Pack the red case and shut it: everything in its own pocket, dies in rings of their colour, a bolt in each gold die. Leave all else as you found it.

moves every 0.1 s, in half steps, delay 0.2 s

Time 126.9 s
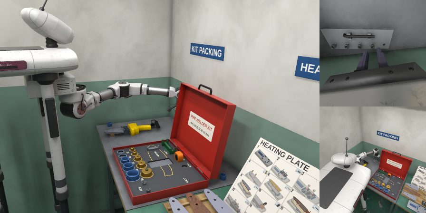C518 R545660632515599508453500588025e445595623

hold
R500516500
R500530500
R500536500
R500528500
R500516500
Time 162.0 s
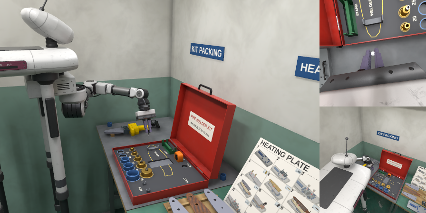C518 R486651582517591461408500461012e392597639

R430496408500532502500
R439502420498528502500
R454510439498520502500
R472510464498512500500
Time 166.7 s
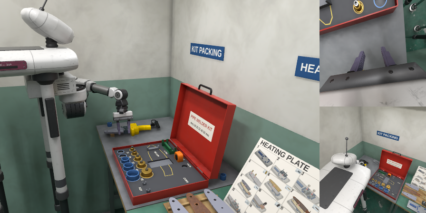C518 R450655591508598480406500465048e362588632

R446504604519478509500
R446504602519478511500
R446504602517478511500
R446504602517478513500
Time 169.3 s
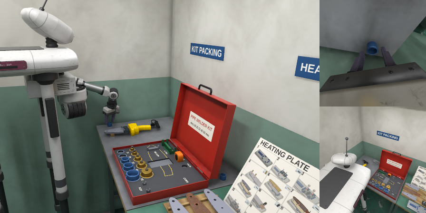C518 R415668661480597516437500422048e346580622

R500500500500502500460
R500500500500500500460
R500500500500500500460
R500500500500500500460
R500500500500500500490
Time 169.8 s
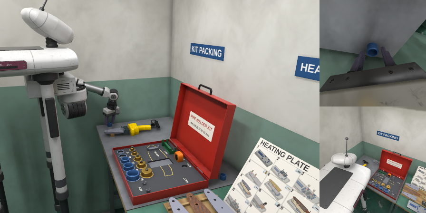C518 R415669661480597516437500423044e346581622

R500500500500500500490
R500500500500500500490
R500492500
R502484496
R509468483
R518460465500498500500
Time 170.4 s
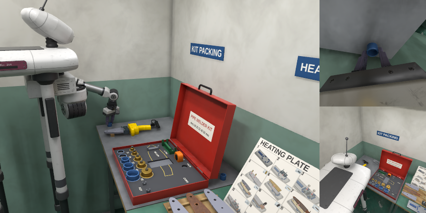C518 R415668661480597516437500422033e346581622

R530460438e506478498
R541470413500496500500e512482503
R548476401
R550482399500496500500
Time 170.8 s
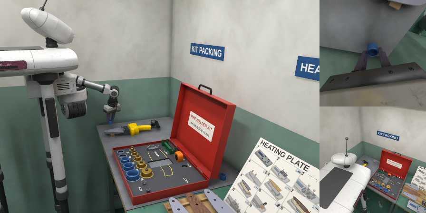C518 R418661654480597516437500422033e346576621

R550484399
R550484399498496500500
R550484397e552516533
R550484397498496498500e556532537
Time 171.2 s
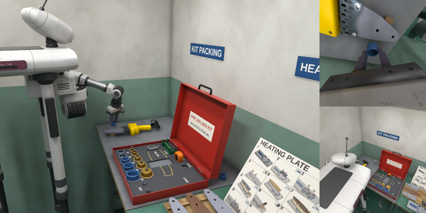C518 R427656633480596517439501421033e353572624

R548486397e572520534
R548484399500496500500e588498531
R548484397
R546484395498496500500
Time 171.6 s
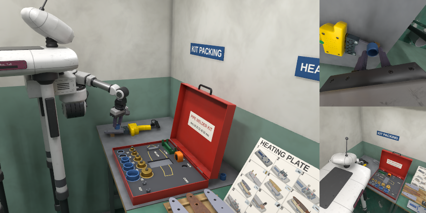C518 R437653612479597516441501419033e365575630

R539484393
R539482393498496498500
R535484394
R531484392498496500500e625490486
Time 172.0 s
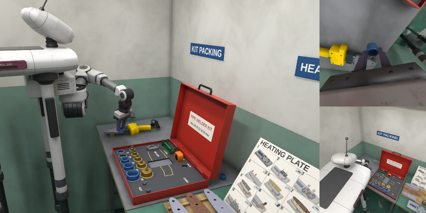C518 R445649590478596515443500418033e388573634

R525484388498496500500e629516486
R519486387e631520476
R513496389498498500500e626506462
R509508395498496500500e617496451
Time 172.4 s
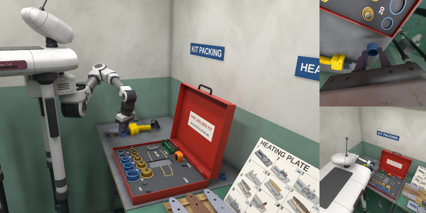C518 R451646568478596515445501416033e414571632

R507532413
R506552437
R504560466
R503554484500498498500
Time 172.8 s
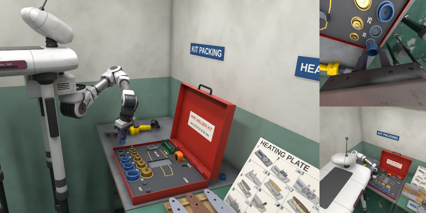C518 R453648547478596514447500415033e439572622

R502532494
hold
R500500500
hold
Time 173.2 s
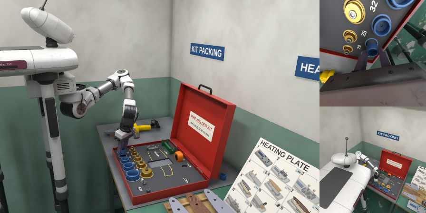C518 R453658542478597514448501415033e447576618

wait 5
R500508502
R500518502
R500522500
R500520500
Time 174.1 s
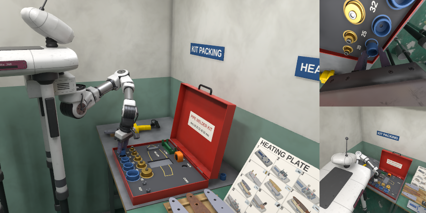C518 R453659542478597514448501415033e447577618

R500518500
R500518500
hold
R502504500
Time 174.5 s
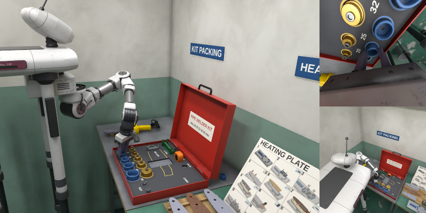C518 R453663542478597514448500415033e448579618

hold
hold
R500504500500500500510
R500504500500500500507
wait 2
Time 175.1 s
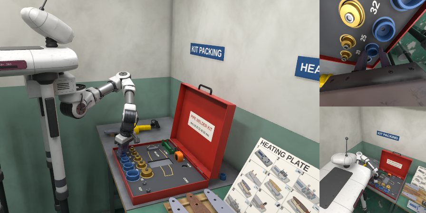C518 R453664542478597514448500415033e449580618

R500490500
R500474500
R504464506500496500500
R511462517498488498500
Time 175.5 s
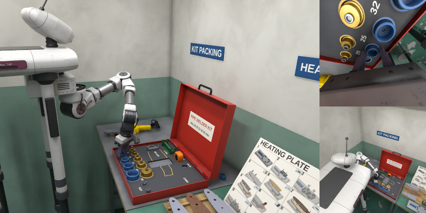C518 R453664542478597514448500415040e449580618

R522468531498476498500
R531480544498468496500
R537490550500462496500
R539496554500462496500
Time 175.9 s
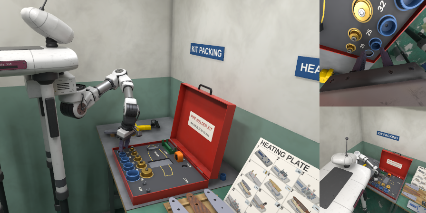C518 R456657545478597511455500411040e442576622

R539500554500462496500
R538502556500462496500
R537502554500462494500
R539502554500462494500
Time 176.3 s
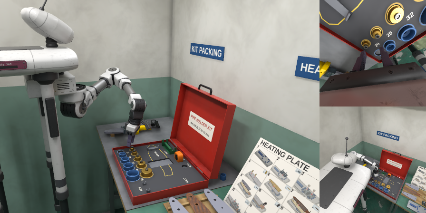C518 R464655555478598504481500402040e431575627

R539502554500462496500
R540502556502460496500e473508512
R540502556502462496500
R540500556502462494500
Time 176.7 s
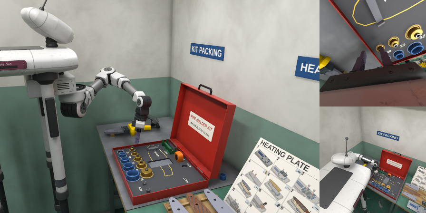C518 R472656566481598498509500400040e423575631

R539500554502462494500
R541502554502462496500
R541502554502462496500
R539502554504462496500
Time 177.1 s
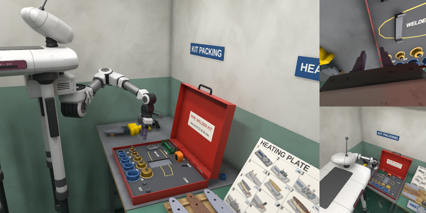C518 R481656578485599494536500407040e418576633

R540502556504462496500
R542502556504462496500
R543502553504462496500
R545502551504462496500
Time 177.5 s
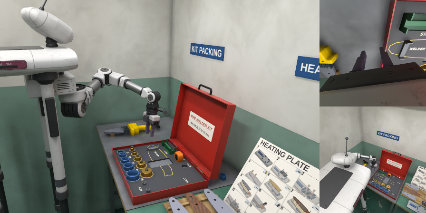C518 R489657589489599493560500420040e417576633

R547500549504462496500
R549500547504460496500
R551502545504460496500
R553502543504462498500
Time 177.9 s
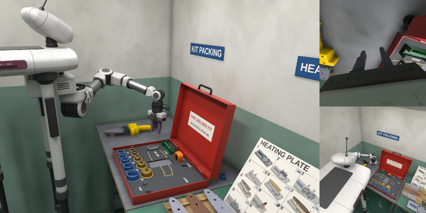C518 R499657599494600492580500440040e419577632

R555500541504462498500
R558500536504462498500
R560502534504462498500
R560502530506462498500
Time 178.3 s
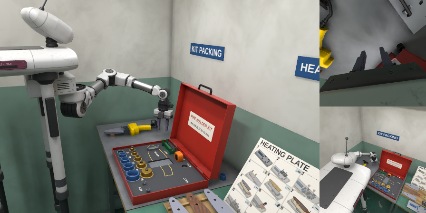C518 R510657608497600494593500464040e425578631

R562500528506462498500
R562500526506462498500
R562502524504462498500
R562506524504462500500
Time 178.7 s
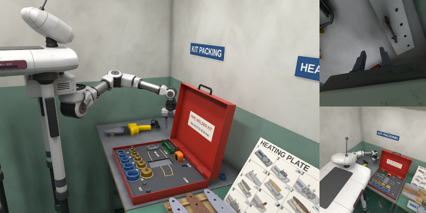C518 R523658615499600496600500492040e435580627

R554510523504468500500
R539512516504476500500
R523512511502486498500
hold
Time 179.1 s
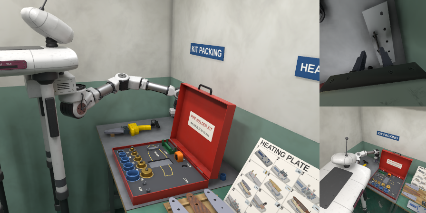C518 R535659619500600499598501518040e446583621

R502502502
hold
hold
hold
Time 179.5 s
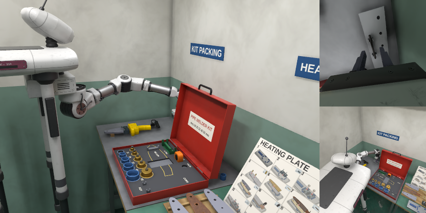C518 R538661621500600500597500524040e449585619

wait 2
R502516500500500502481
R502532500
R502540500500500500500
R500534500
R500520500
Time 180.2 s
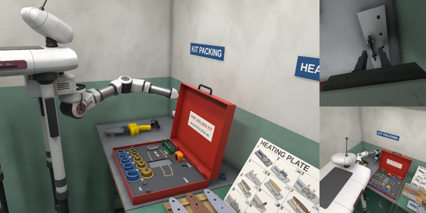C518 R538665621500600500597501524026e450587619

hold
hold
hold
R500500500500500500479
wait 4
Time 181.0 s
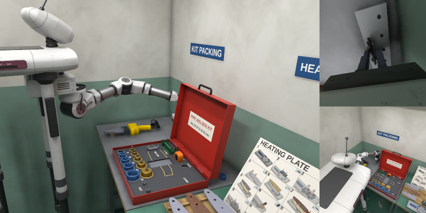C518 R538669621500600500597500524021e450589619

hold
hold
hold
R500494500
R500484500
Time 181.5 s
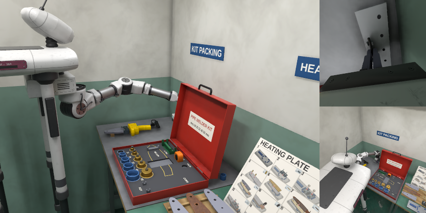C518 R538669621500600500597500524005e450589619

R490472497500506500500
R475464490500514500500
R457466483500524500500
R438474476500534502500
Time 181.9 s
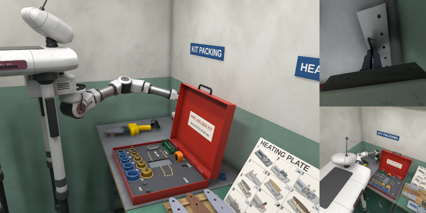C518 R537665620500600500598500521005e449587620

R426484473500538502500
R424492471500540502500
R424496469500540502500
R424496469500540502500
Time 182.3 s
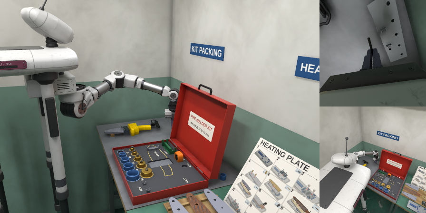C518 R524660615500600501600500497005e438580625

R424498469498542502500
R426498465498542502500
R429498458498540500500
R433496452500540500500e452488509
